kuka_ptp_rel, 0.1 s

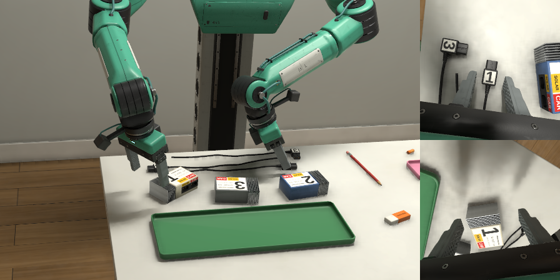R joints 84 24 -95 34 -75 89 -121, 774 -313 69, -18 19 -96, -77 -64 1, 84. L joints 85 1 -109 64 81 -96 153, 651 29 27, 1 48 -88, 100 -3 -1, 41. Torso joints 571. Camera 2137 -403 865, -88 14 -46, 13 99 5

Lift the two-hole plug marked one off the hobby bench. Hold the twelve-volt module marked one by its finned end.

R: PTP_REL {A1 -0.20, A2 0.07, A3 -0.05, A4 1.45, A5 -0.06, A6 -0.62, A7 1.39}
R: GRIP(79.0)
L: PTP_REL {A1 0.45, A2 -0.02, A3 -0.78, A4 0.21, A5 0.75, A6 0.48, A7 0.14}
SET_torso({t1 -2.6})
